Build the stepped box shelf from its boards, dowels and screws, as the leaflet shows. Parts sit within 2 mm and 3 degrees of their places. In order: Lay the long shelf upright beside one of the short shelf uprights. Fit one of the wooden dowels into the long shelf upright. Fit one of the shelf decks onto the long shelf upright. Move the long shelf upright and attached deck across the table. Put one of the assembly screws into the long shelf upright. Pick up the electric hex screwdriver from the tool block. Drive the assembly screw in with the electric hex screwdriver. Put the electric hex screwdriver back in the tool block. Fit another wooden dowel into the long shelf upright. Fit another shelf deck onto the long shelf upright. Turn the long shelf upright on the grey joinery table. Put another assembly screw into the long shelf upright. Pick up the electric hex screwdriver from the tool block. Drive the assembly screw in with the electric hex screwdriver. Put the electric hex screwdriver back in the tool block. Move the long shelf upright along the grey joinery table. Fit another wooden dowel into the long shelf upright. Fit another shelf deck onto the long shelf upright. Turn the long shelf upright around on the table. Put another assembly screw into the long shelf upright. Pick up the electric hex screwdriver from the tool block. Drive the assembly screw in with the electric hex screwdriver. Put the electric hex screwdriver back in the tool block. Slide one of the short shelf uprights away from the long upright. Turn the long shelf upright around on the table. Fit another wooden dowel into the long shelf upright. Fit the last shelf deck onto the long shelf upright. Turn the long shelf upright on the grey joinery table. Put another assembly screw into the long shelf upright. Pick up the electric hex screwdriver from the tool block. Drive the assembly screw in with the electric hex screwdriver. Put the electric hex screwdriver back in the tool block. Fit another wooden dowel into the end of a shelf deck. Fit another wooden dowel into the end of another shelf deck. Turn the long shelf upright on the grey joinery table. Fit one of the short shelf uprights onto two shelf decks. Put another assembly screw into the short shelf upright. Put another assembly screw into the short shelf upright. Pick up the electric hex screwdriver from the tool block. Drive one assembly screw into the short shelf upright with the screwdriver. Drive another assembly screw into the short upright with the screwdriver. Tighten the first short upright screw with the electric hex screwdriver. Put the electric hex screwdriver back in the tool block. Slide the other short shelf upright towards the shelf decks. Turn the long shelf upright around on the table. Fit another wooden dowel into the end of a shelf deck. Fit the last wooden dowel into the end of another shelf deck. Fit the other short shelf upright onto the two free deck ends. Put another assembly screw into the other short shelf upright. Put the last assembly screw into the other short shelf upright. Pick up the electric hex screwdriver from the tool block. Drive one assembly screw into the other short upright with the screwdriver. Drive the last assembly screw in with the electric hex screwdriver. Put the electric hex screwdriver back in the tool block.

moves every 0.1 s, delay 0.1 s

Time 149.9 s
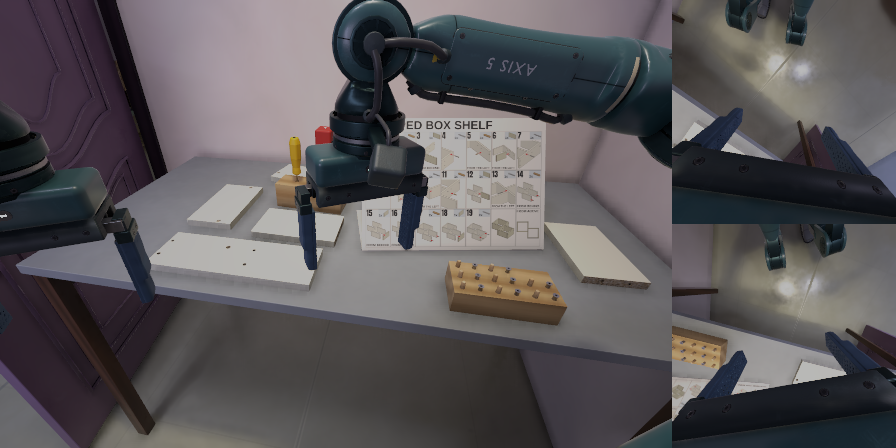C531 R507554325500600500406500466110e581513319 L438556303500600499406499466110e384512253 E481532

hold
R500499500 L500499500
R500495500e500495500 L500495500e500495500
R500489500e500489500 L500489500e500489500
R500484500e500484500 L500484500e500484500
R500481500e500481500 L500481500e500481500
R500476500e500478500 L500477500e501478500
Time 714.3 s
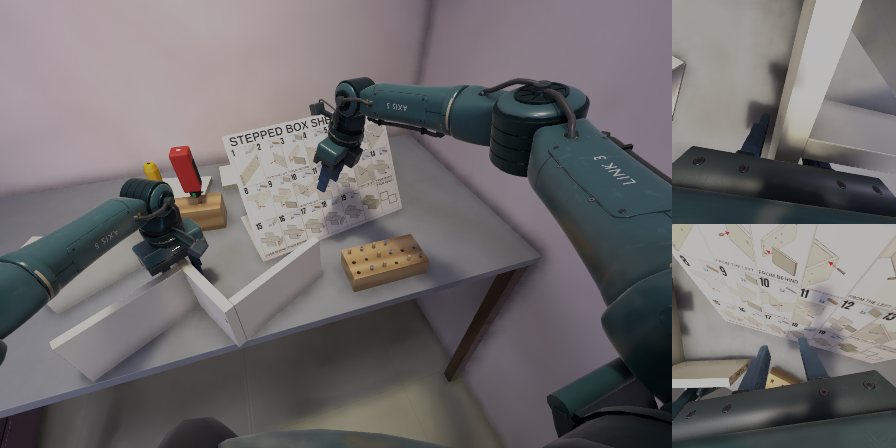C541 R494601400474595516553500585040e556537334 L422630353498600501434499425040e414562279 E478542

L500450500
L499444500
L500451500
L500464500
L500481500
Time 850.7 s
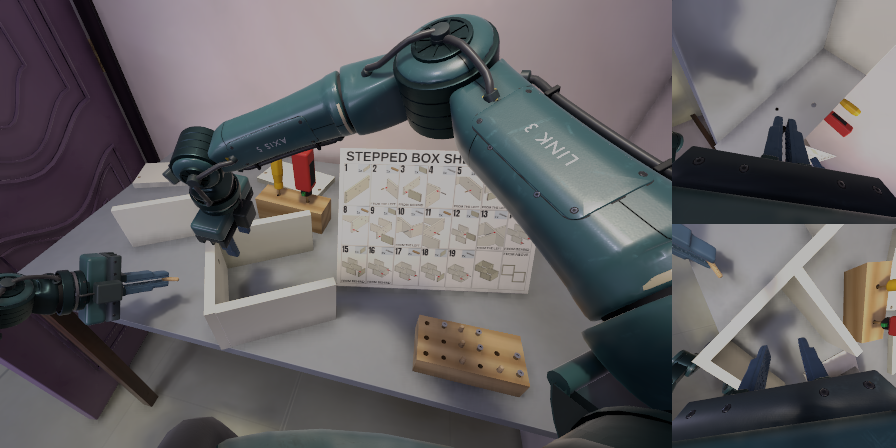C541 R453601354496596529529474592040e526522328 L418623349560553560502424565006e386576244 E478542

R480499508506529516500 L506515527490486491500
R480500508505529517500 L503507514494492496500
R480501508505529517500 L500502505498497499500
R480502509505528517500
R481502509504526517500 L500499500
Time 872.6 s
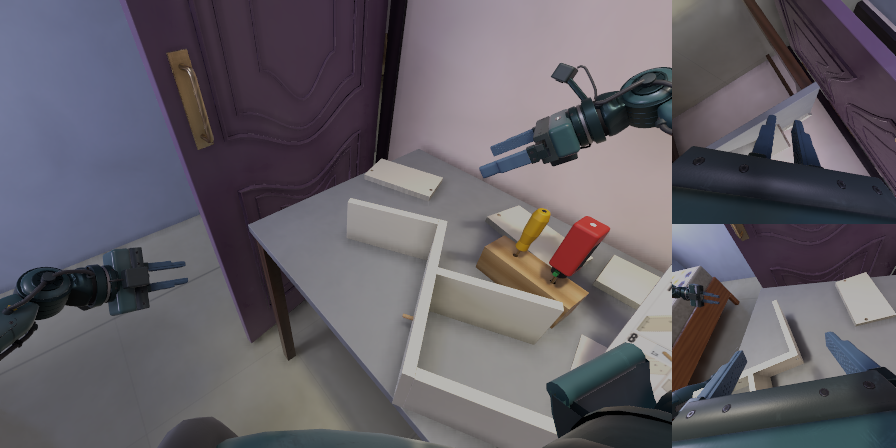C541 R572573377431565532554516582110e624538285 L422626354556555562478438575023e388576248 E478542

R559517486481528496500e505506477
R558516487483530495500e505505480
R557516487484530495500
R555517486485530494500
R553517487487531494500
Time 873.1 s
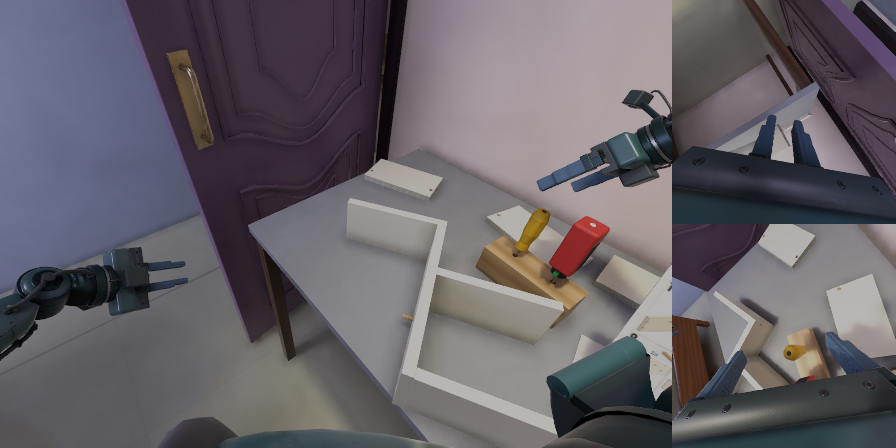C541 R601581371454580538586530541110e628541274 L422626354556555562478438575023e388576248 E478542

R552516488488532494500
R551516489490532493500
R549517489491532493500
R547517489493533493500e499498498
R546517489494533492500e499499501
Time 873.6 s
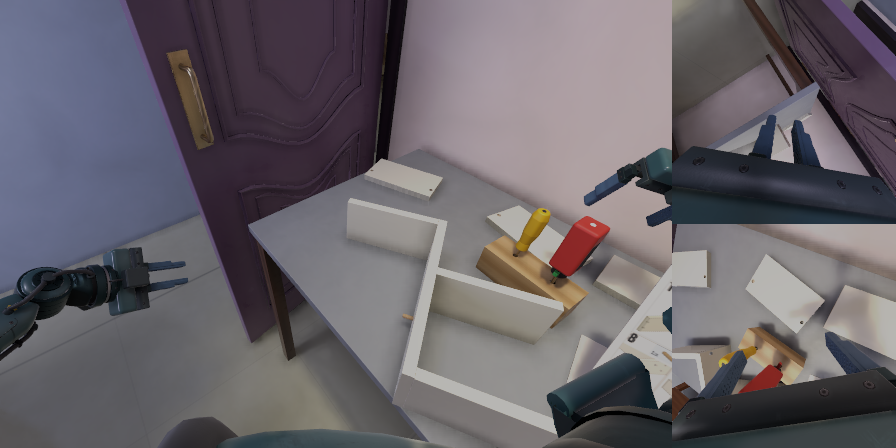C541 R632591364489593535594522473110e629538269 L422626354556555562478438575023e388576248 E478542

R544518489495533491500e499498504
R542519489496533491500e499497506
R539518489498532490500e499498508
R537518490499531490500e498499511
R530515492500526491500e498500511
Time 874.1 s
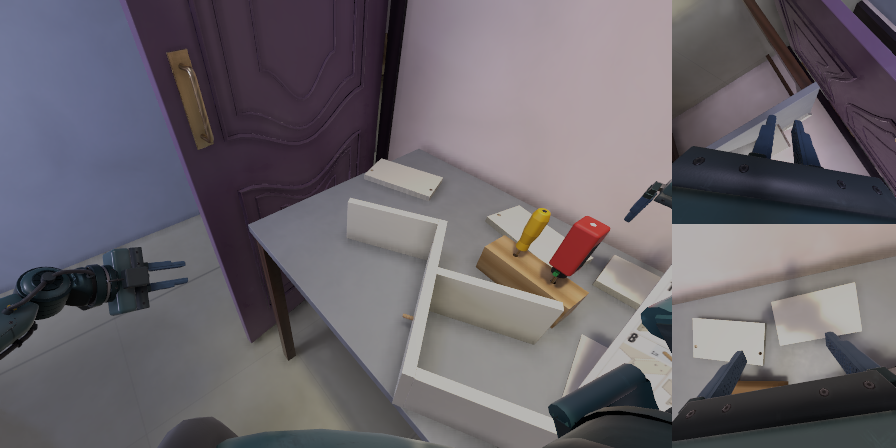C541 R656601358522595523562505422110e628537272 L422626354556555562478438575023e388576248 E478542

R521511494501519493500
R510505496500510496500
R503501499
hold
R500500500
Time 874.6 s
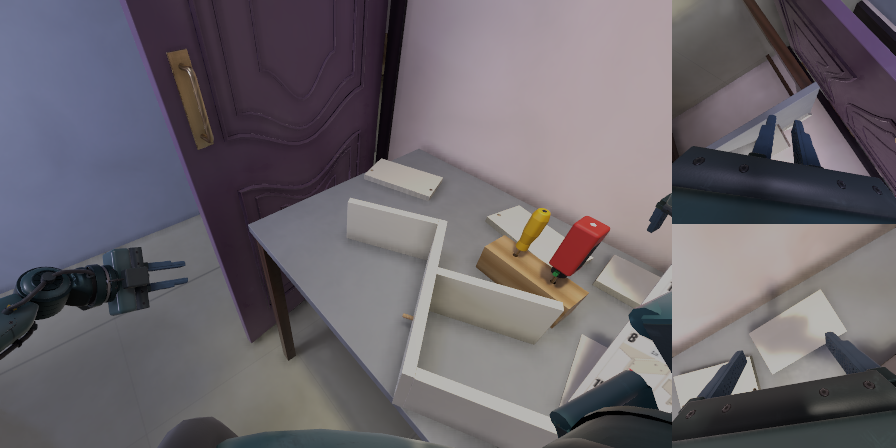C541 R665606355537592514537500407110e627537276 L422626354556555562478438575023e388576248 E478542

hold
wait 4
R503513501
R506527502
R509537504
R510540504
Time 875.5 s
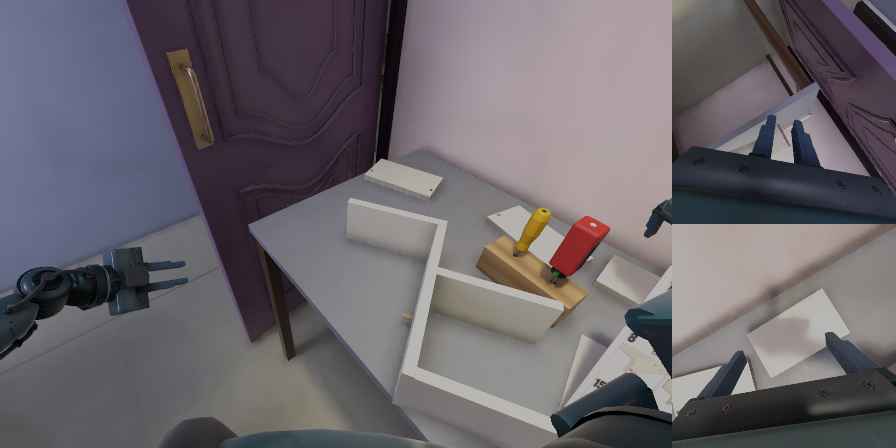C541 R667611356537592514537500407110e626538279 L422626354556555562478438575023e388576248 E478542

R509538503
R508534502
R505526502
R503519501
R502514500
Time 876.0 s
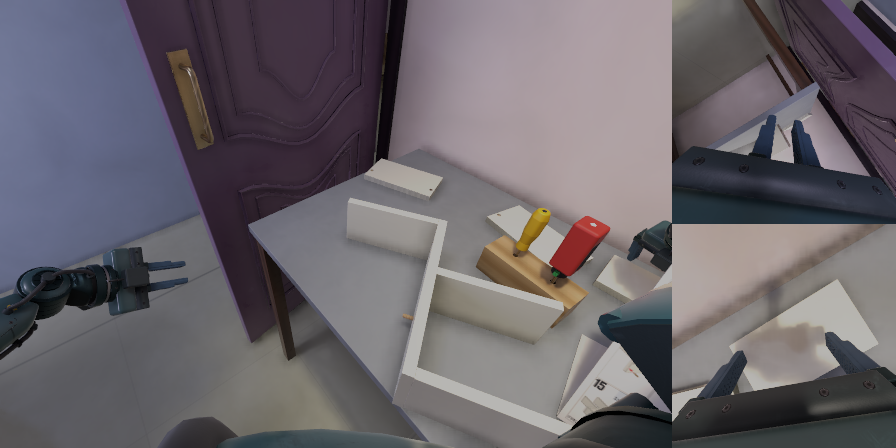C541 R671631357537592514537500407110e621542291 L422626354556555562478438575023e388576248 E478542

R501513500
R500514500
R500513500
R499509500
hold
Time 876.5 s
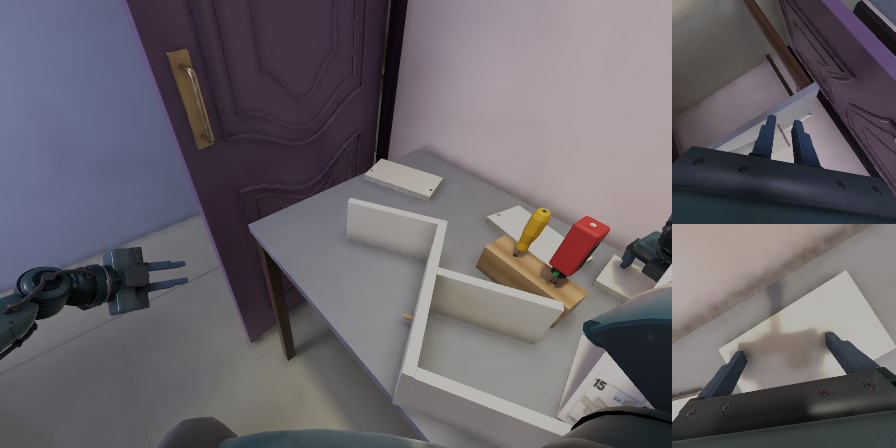C541 R672637358538591516537501407110e619545296 L422626354556555562478438575023e388576248 E478542

hold
hold
R507508490498500501500
R514507480498500503500
R520507471498500503500
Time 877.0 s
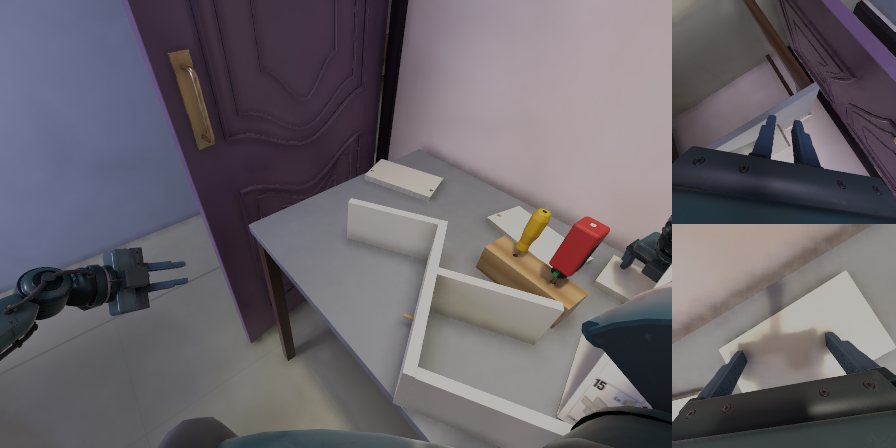C541 R673637357537591515537501407110e619545296 L422626354556555562478438575023e389576248 E478542

R519506470498500503500
R517506471498500503500
R516506473498500503500
R513506476498500503500
R510504481498500502500
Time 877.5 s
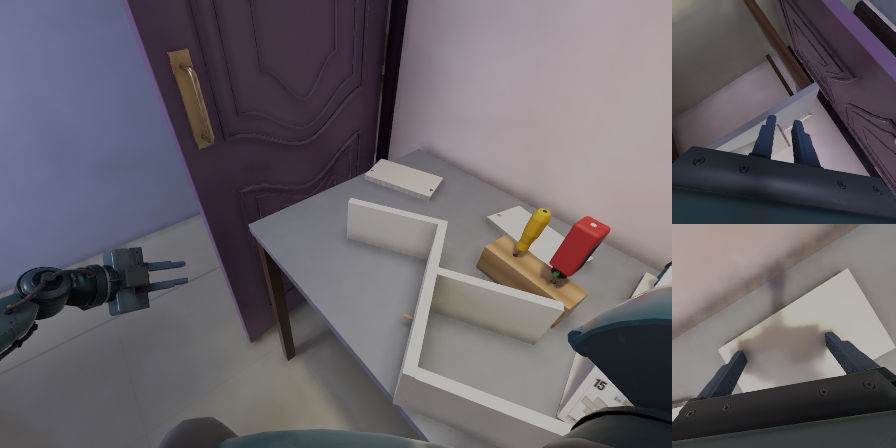C541 R682637344533593514537501407110e622543290 L422626354556555562478438575023e388576248 E478542

R505495489
R501483495498500501500
R497471498
R494464498
R491455497e510479463
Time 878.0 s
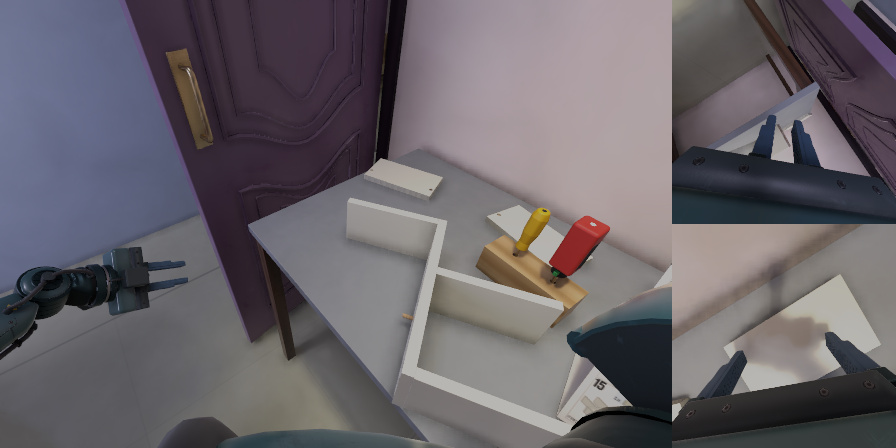C541 R684632338530595512537500407110e625538283 L422625354556555562478438575023e388576247 E478542

R490447497
R491452497
R493464497500500500500
R496482499
R498495500
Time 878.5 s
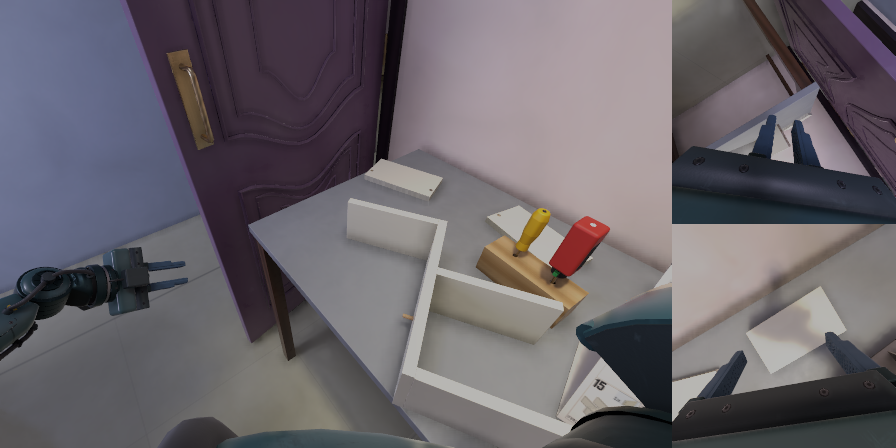C541 R680608336531594512537500407110e628528268 L422626354556555562478438575023e388576248 E478542

hold
R500500500
hold
hold
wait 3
R493506509501503498460
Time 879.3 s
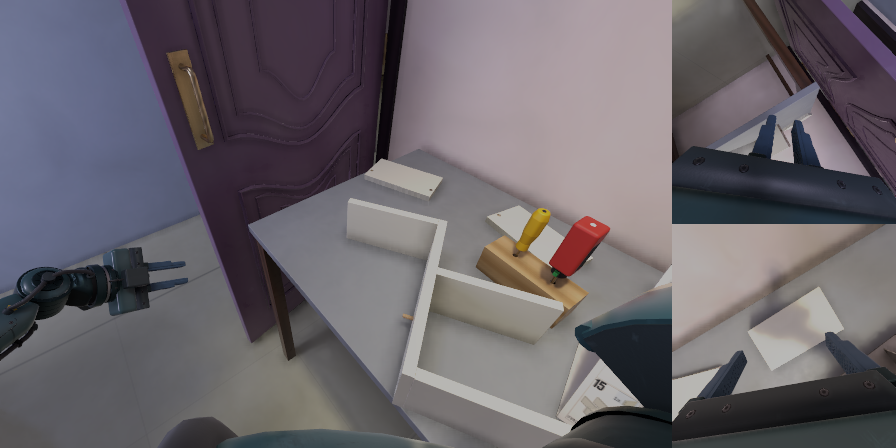C541 R679605336531594512537500407110e628528267 L422626354556555562478438575023e388576248 E478542

R486510517502506496460
R483505519502508495460
R486497515502509495460
R491496509501506497460
R497498503500502499463
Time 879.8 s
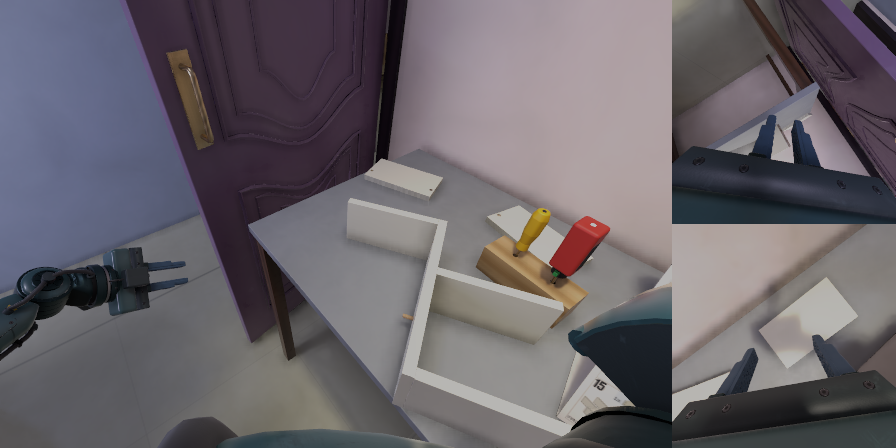C541 R673607343538592510526500403077e628528271 L422626354556555562478438575023e388576248 E478542

hold
hold
hold
hold
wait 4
R504513501
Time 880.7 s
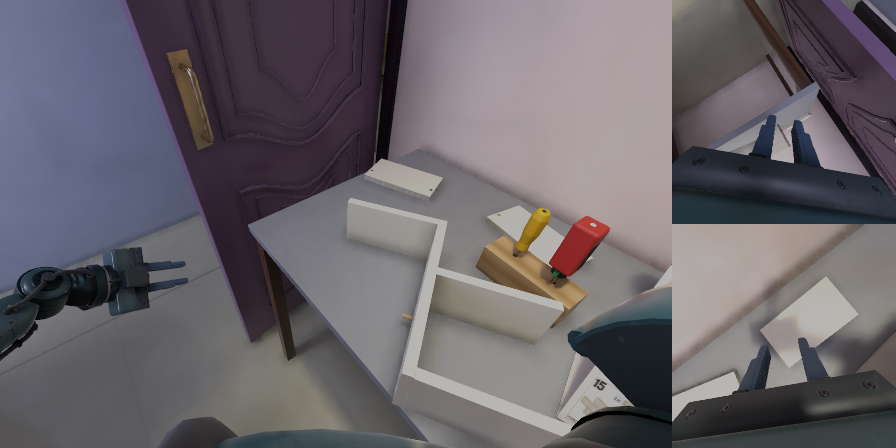C541 R672606343539592510524500403040e628528272 L422626354556555562478438575023e388576248 E478542

R507526501
R509536502
R511539502
R511539502
R509536502
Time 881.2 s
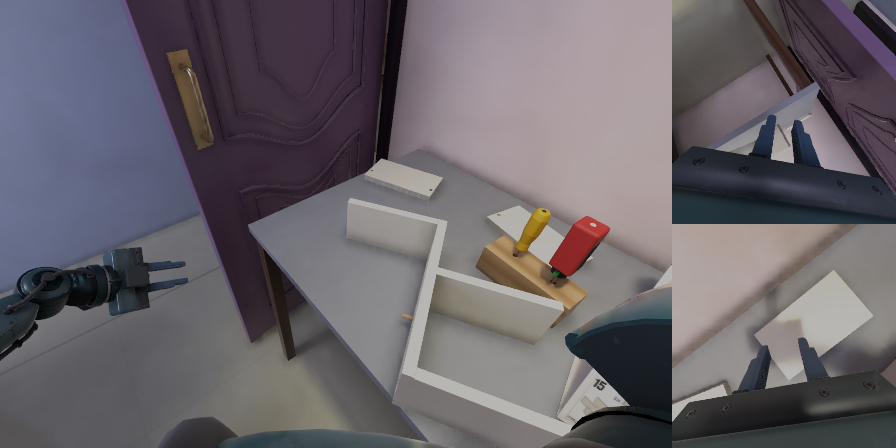C541 R676620344539592510524500403040e626533279 L422626354556555562478438575023e388576248 E478542

R506528502
R504520501
R502515500
R501514500
R501514499
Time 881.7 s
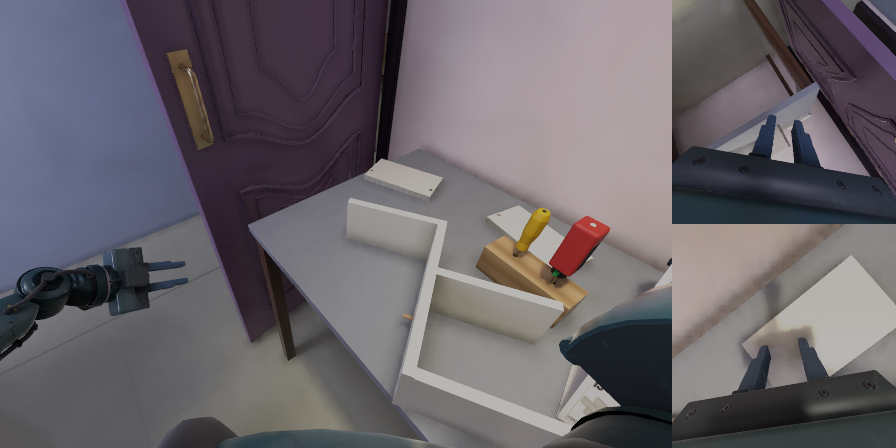C541 R679635345539592510524500403040e623541288 L422626354556555562478438575023e388576248 E478542

R500512500
R499509500
hold
hold
R505509489499500502500
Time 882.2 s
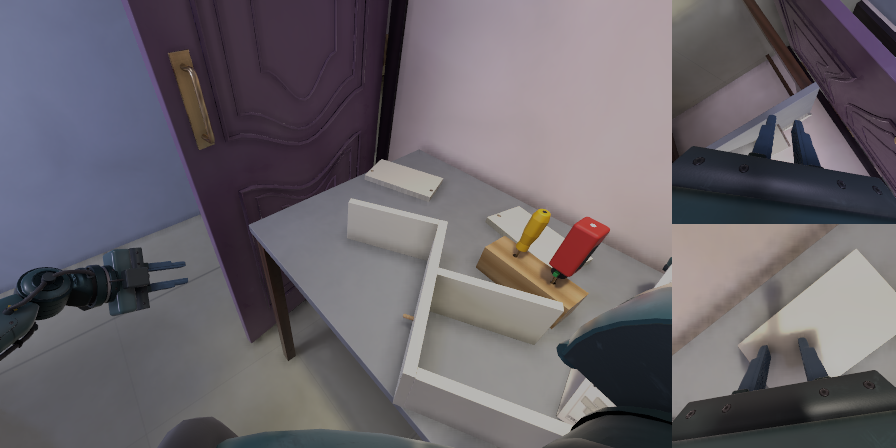C541 R680637345540591510524501403040e622543291 L422626354556555562478438575023e388576248 E478542

R512508477499500503500
R517507469498500504500
R518507467498500504500
R517507467498500504500
R517507467498500504500
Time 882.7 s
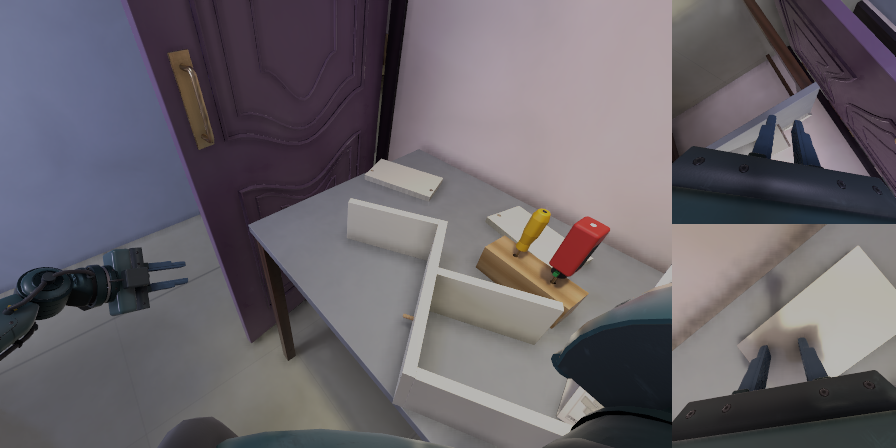C541 R688637333535593509524501403039e624542288 L422626354556555562478438575023e388576248 E478542

R516506470498500504500
R513504475498499503500
R506495485
R501484494499500501500
R498471498
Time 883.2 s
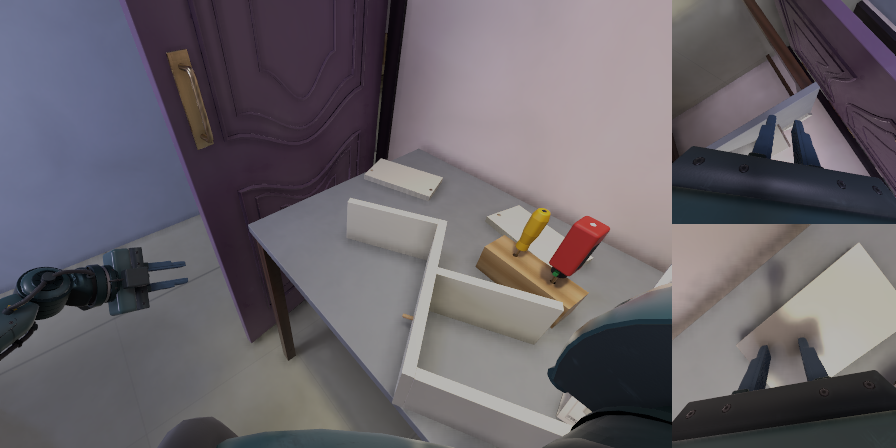C541 R694636321530595508524500403040e624541286 L422626354556555562478438575023e388576247 E478542

R494463498e507467476
R491454499e505462470
R489448498e501459473
R490453498
R492465499
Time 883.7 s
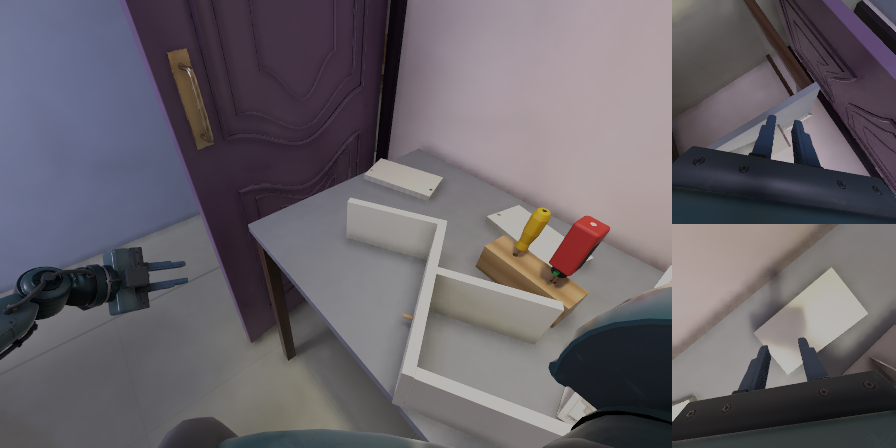C541 R690613320531595508524500403040e626522273 L422625354556555562478438575023e388576248 E478542

R496483500
hold
R500500500
hold
hold
hold
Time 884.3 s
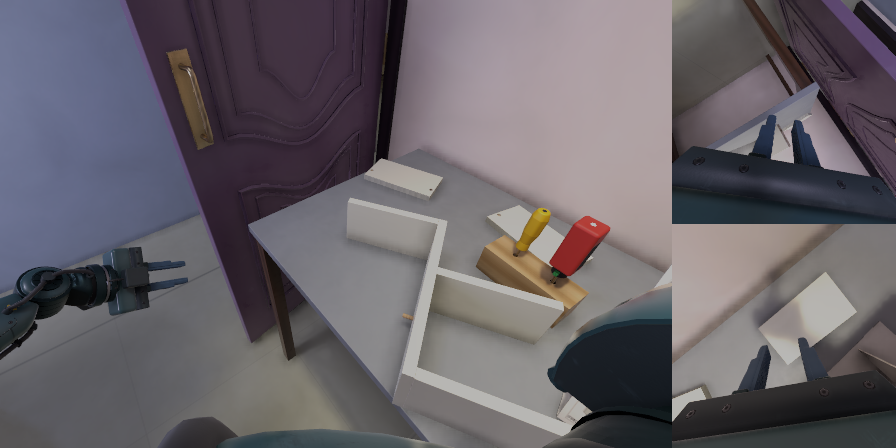C541 R689606319530595508524500403040e625515270 L422625354556555562478438575023e388576248 E478542

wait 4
B495499502
B485496506
B473492510
B462488514
B453485518
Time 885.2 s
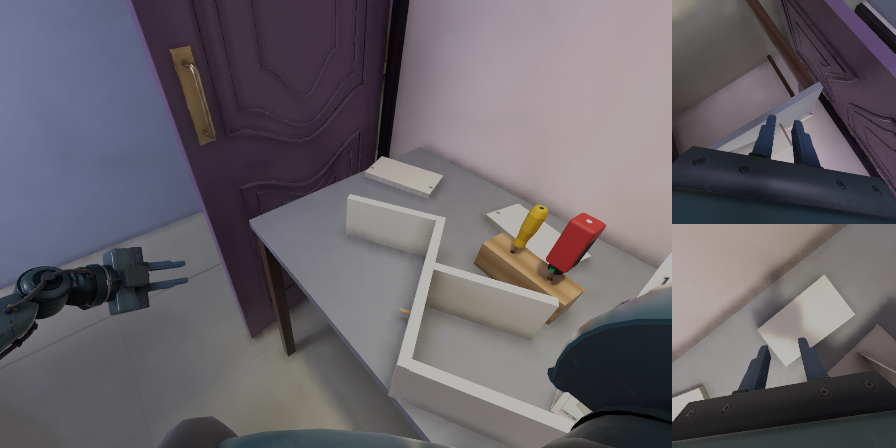C541 R689606319530595507524500403040e626515270 L422626354556555562478438575023e388576247 E478542

B446483521
B441482523
B438481524
B438481524
B441482523
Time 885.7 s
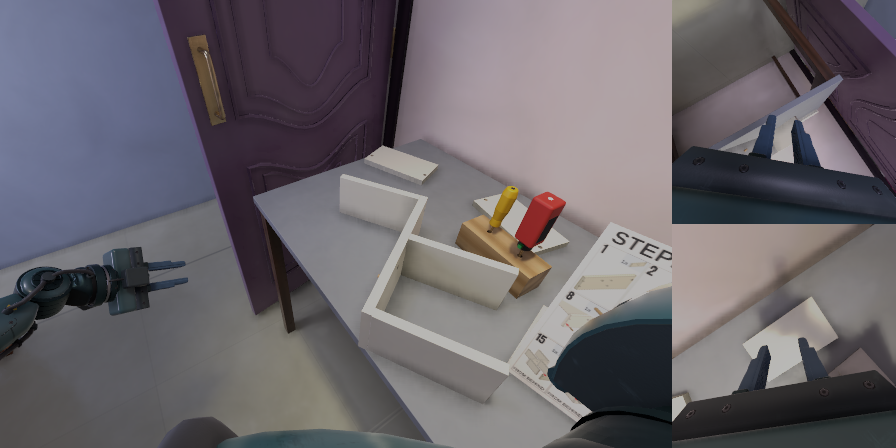C541 R689606319530595507524500403040e627515268 L422625354556555562478438575023e390576244 E478542

B446483521
B452485518
B461488515
B471491512
B482495507
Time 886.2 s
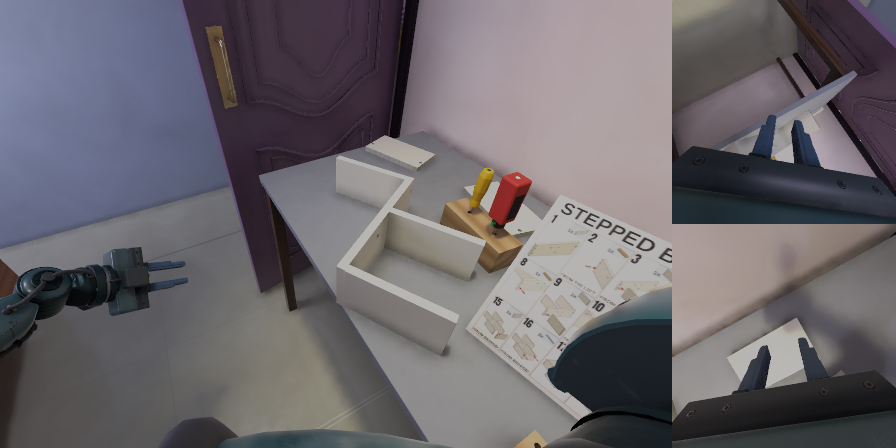C541 R688606320530595508524500403040e625515270 L422625354556555562478437575023e387576248 E478542

hold
hold
hold
hold
hold
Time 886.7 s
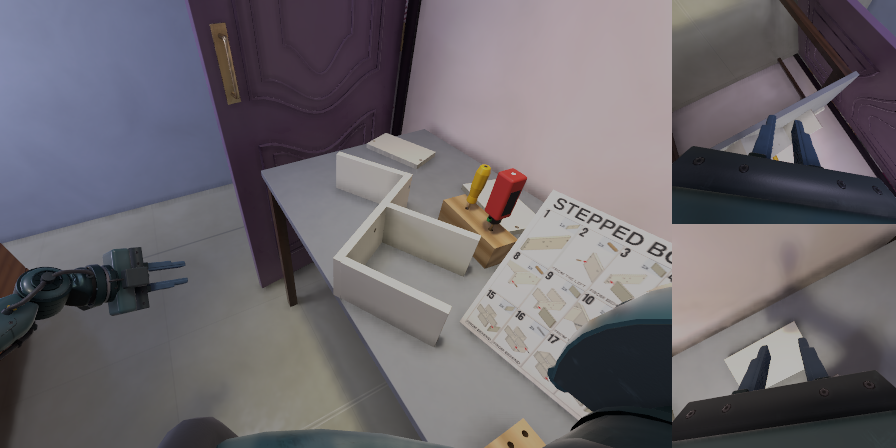C541 R689606319530595508524500403040e625515270 L422626354556555562478438575023e388576247 E478542

hold
hold
R491501507499498502540
R481503514499495504540
R473503521498493506540
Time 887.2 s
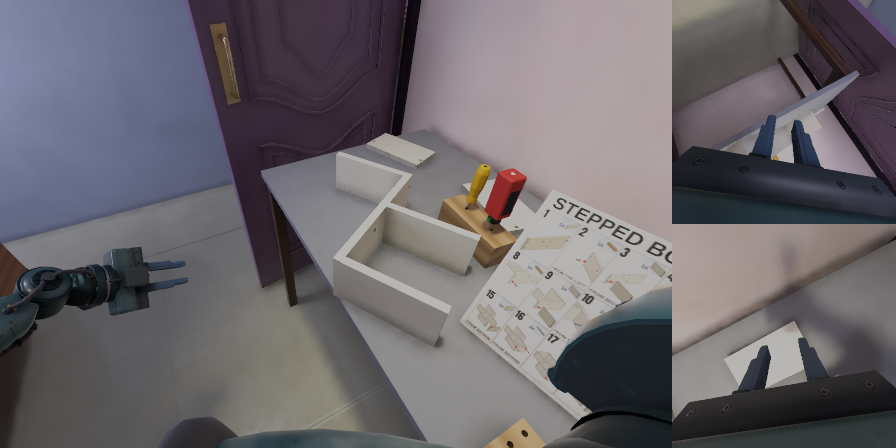C541 R688606320530595507524500403040e625515270 L422625354556555562478438575023e388576248 E478542

R470500524497491508540
R473498521497491508540
R481497514498493507540
R490498507499496504534
hold
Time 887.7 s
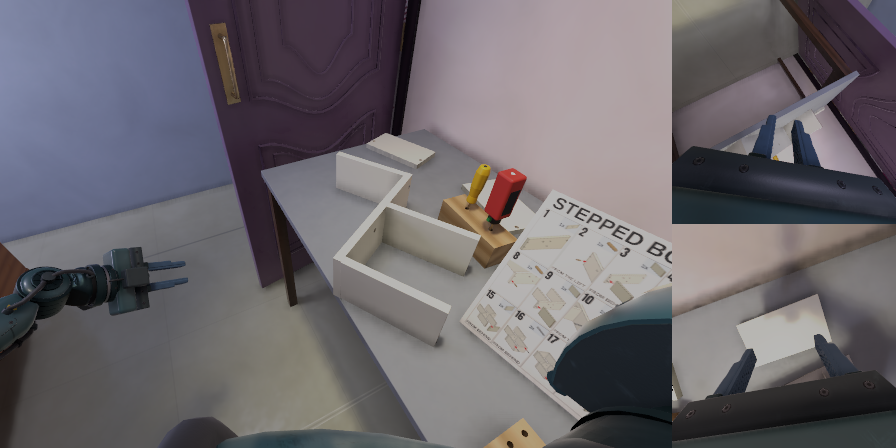C541 R674606330517598507538500407081e625517273 L422626354556555562478438575023e388576248 E478542

hold
R500500500
hold
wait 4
R501512500
R502526501
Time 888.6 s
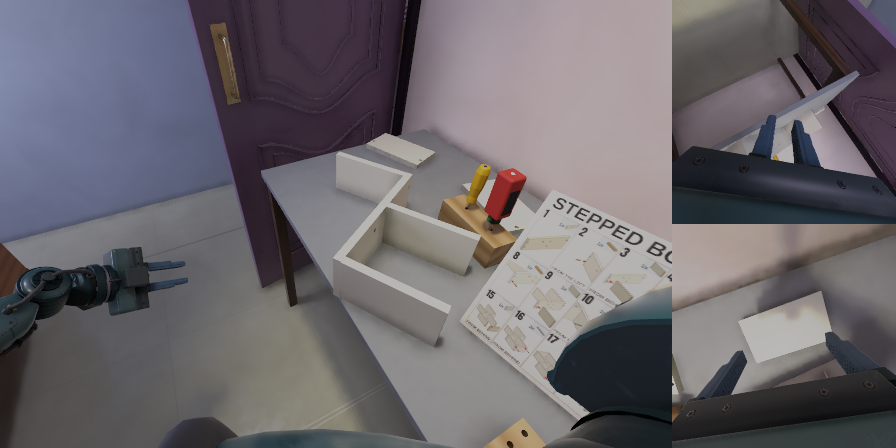C541 R673606331515599506540500408110e625517273 L422625354556555562478438575023e388576248 E478542

R503538502
R504541501
R503541501
R503537501
R502529500
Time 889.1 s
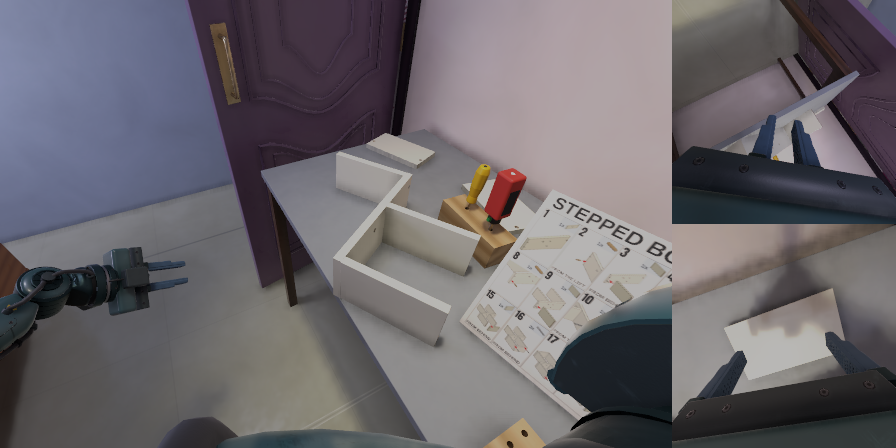C541 R674624332514599507540500408110e625528280 L422625354556555562478438575023e388576248 E478542

R502521500
R501516500
R500515500
R500514499
R501512500
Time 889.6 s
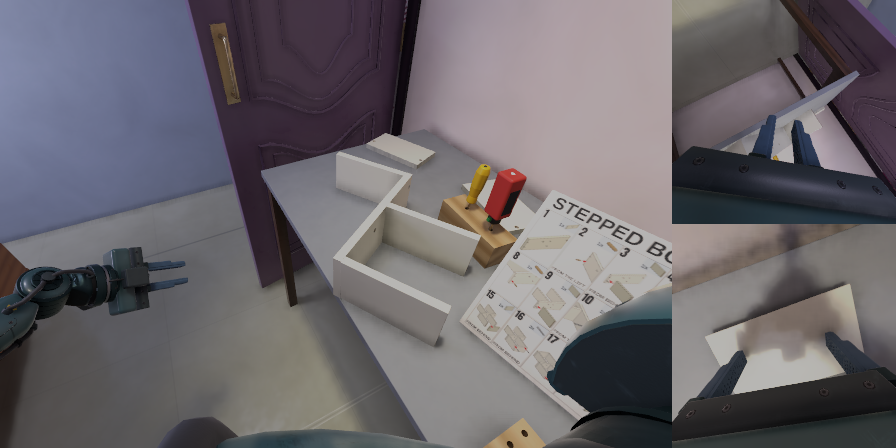C541 R675637332514599506540500408110e624537285 L422625354556555562478438575023e388576248 E478542

R500509500
hold
hold
hold
R505508489498500502500
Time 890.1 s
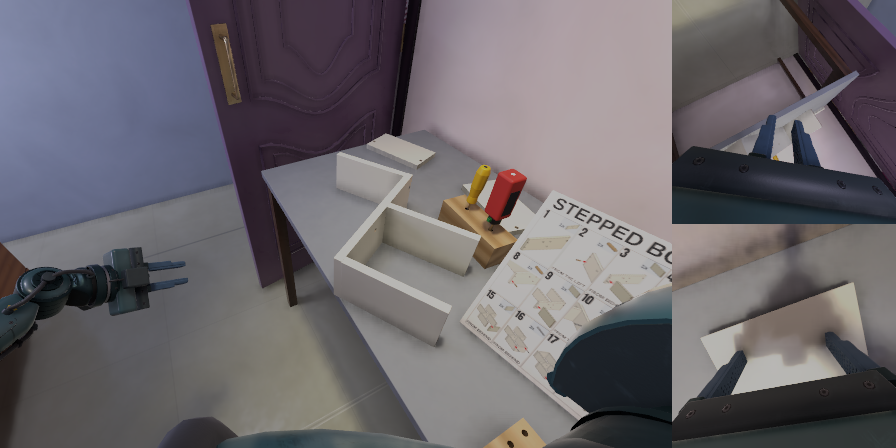C541 R675638332515599507540501408110e624539286 L422626354556555562478438575023e388576248 E478542

R510507477498500504500
R511507469497500504500
R510507467497500504500
R510507465497499505500
R510507466497499505500
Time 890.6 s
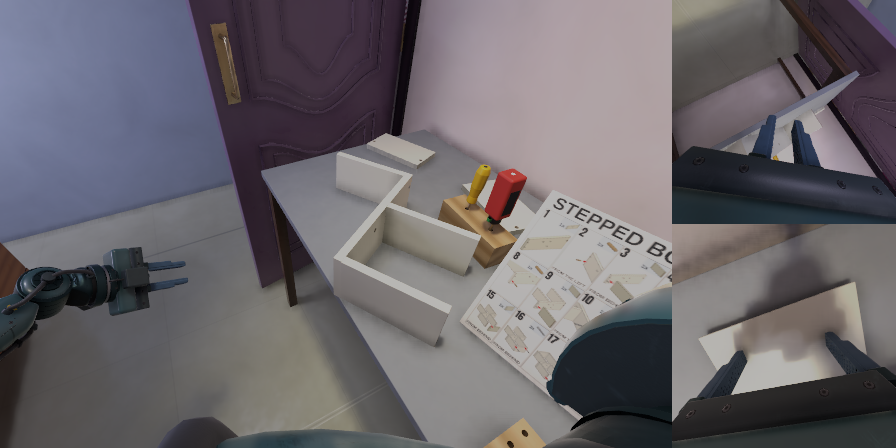C541 R681638319508600505540501408110e625538285 L422626354556555562478438575023e388576248 E478542

R507506470497500504500
R505504475497500504500
R502495484
R500483494
R500470499
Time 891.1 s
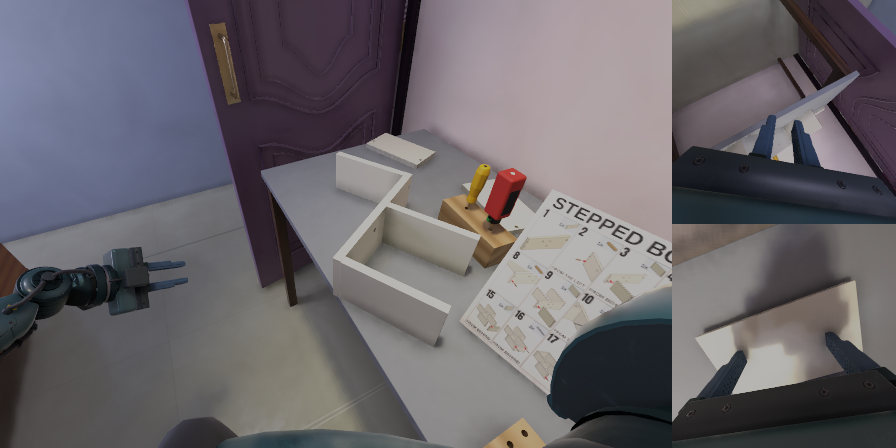C541 R683637307502600501540501408110e624540285 L422625354556555562478438575023e388576247 E478542

R499462499
R499453500e500461484
R499446500e497459484
R499452500e495466487
R498465500
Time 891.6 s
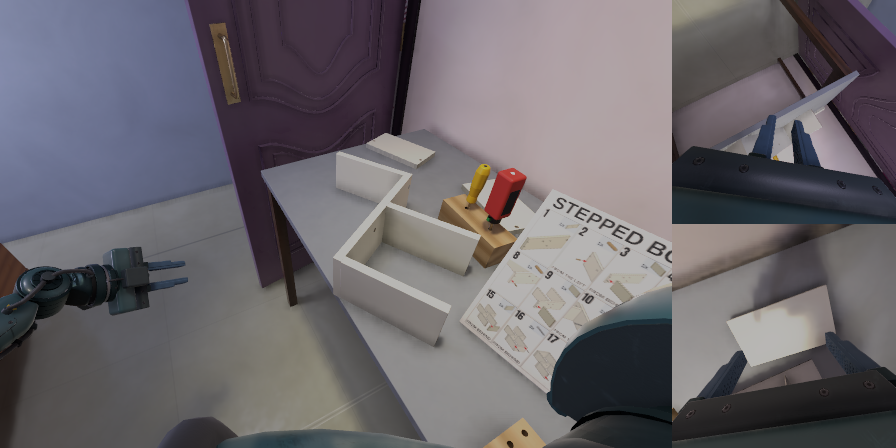C541 R684613307503600501540500408110e625520278 L422625354556555562478438575023e388576248 E478542

R499482500
hold
hold
hold
hold
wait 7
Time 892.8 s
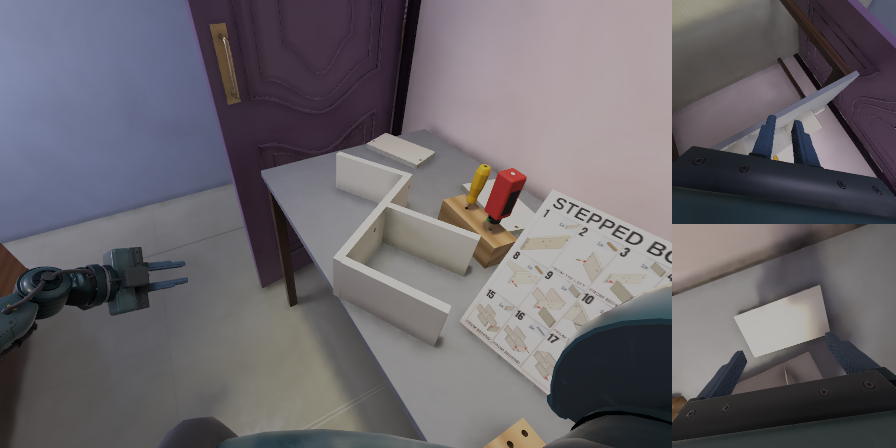C541 R683606307502600501540500408110e624514276 L422625354556555562478438575023e388576248 E478542

hold
B498500500
B497500500
B495500500
B494499500
B493499500
B493499500
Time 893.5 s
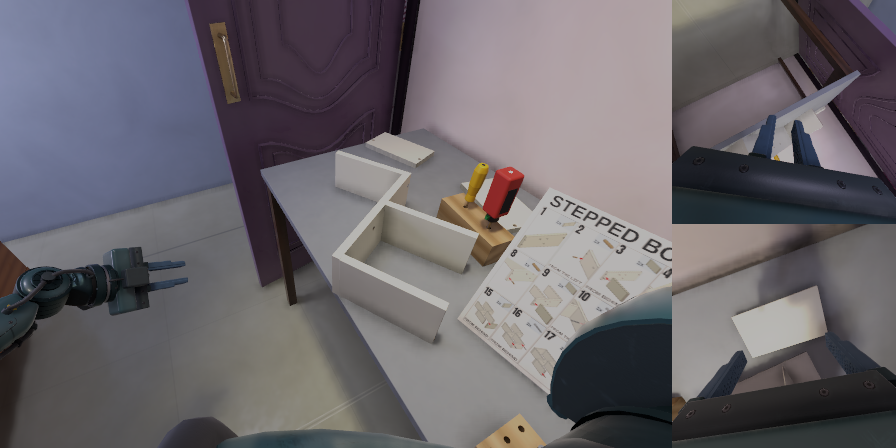C541 R683606307502600501540500408110e624514276 L422625354556555562478438575023e388576248 E478542

B492500500
B491499500
B490499500
B490499500
B490499500
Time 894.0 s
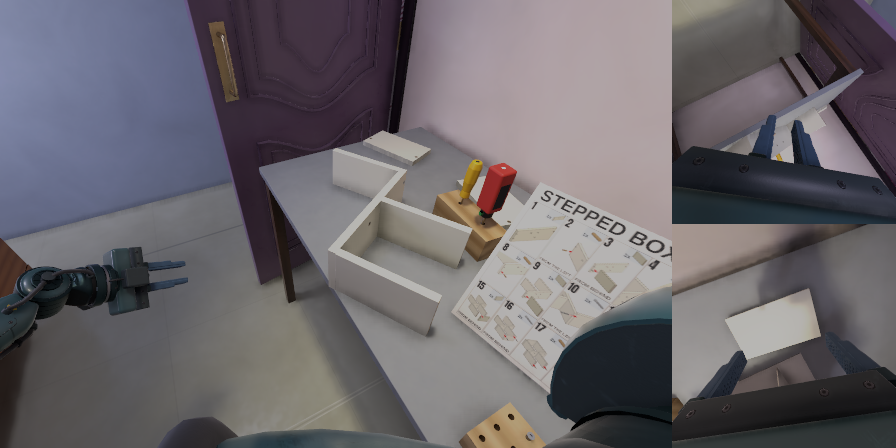C541 R683606307502600501540500408110e624514276 L422625354556555562478438575023e388576248 E478542

B490499500
B489499500
B489499500
B490499500
B491500500
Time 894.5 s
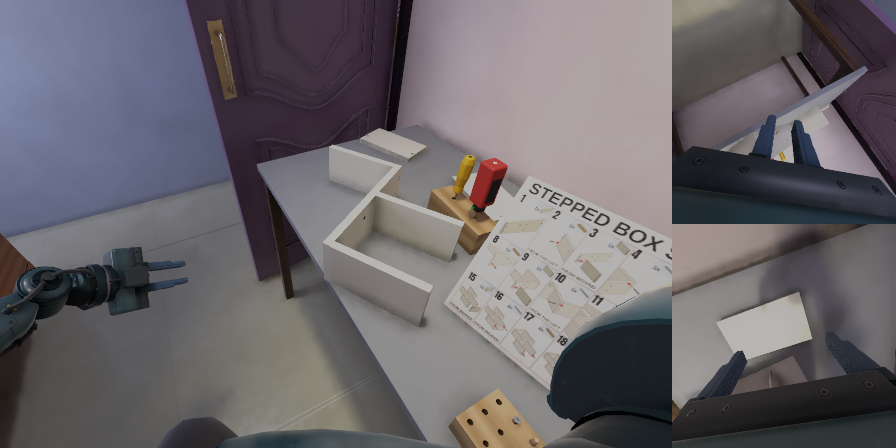C541 R683606307502600501540500408110e623514276 L422625354556555562478438575023e388576248 E478542

B491500500
B491499500
B491499500
B492499500
B494500500
